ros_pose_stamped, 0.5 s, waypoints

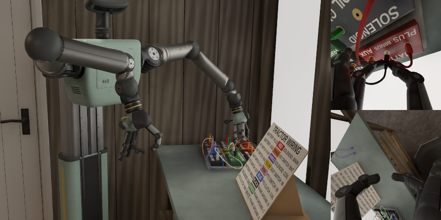R 457 -130 235, 36 10 -93, -89 -28 -37, 22, tips 0 -21 129, 23 100 131, 0 19 131, -23 101 131. L 318 760 81, 38 0 -93, -13 99 -6, 4, tips 0 12 144, 23 -78 145, 0 -9 146, -23 -79 145. Base. Camera 1290 -961 606, -66 73 -19, 74 68 1
right_pose: {position: {x: 0.4570, y: -0.1305, z: 0.2351}, orientation: {x: -0.790, y: 0.583, z: -0.117, w: 0.148}}
right_gripper: {position: 0.0219}
right_thumb: {thumb_x: 0.0000, thumb_y: -0.0208, thumb_z: 0.1288}
right_index: {index_x: 0.0230, index_y: 0.1000, index_z: 0.1315}
right_middle: {middle_x: 0.0000, middle_y: 0.0188, middle_z: 0.1309}
right_ring: {ring_x: -0.0230, ring_y: 0.1010, ring_z: 0.1307}
left_pose: {position: {x: 0.3178, y: 0.7605, z: 0.0805}, orientation: {x: -0.070, y: 0.979, z: -0.016, w: 0.191}}
left_gripper: {position: 0.0042}
left_thumb: {thumb_x: 0.0000, thumb_y: 0.0125, thumb_z: 0.1439}
left_index: {index_x: 0.0230, index_y: -0.0776, index_z: 0.1454}
left_middle: {middle_x: 0.0000, middle_y: -0.0094, middle_z: 0.1457}
left_ring: {ring_x: -0.0230, ring_y: -0.0795, ring_z: 0.1447}
base: {forward: 0.0000, left: 0.0000, turn_left: 0.000}

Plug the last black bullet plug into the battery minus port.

right_pose: {position: {x: 0.4573, y: -0.1298, z: 0.2347}, orientation: {x: -0.790, y: 0.583, z: -0.117, w: 0.149}}
right_gripper: {position: 0.0231}
right_thumb: {thumb_x: 0.0000, thumb_y: -0.0205, thumb_z: 0.1286}
right_index: {index_x: 0.0230, index_y: 0.1032, index_z: 0.1283}
right_middle: {middle_x: 0.0000, middle_y: 0.0185, middle_z: 0.1309}
right_ring: {ring_x: -0.0230, ring_y: 0.1035, ring_z: 0.1290}
left_pose: {position: {x: 0.3173, y: 0.7603, z: 0.0739}, orientation: {x: -0.070, y: 0.979, z: -0.016, w: 0.191}}
left_gripper: {position: 0.0000}
left_thumb: {thumb_x: 0.0000, thumb_y: -0.0134, thumb_z: 0.1285}
left_index: {index_x: 0.0230, index_y: -0.0775, index_z: 0.1455}
left_middle: {middle_x: 0.0000, middle_y: 0.0276, middle_z: 0.1200}
left_ring: {ring_x: -0.0230, ring_y: -0.0791, ring_z: 0.1449}
base: {forward: -0.0001, left: 0.0002, turn_left: -0.001}
